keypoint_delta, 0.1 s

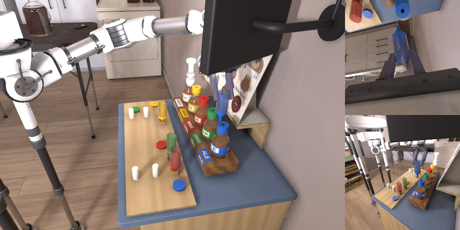R 147 326 588, 12 77 -63, 98 1 20, 32. Base. Camera 606, 0 56 83, 100 -1 0

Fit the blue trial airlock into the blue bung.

R505508501507500501498500499 B500500500
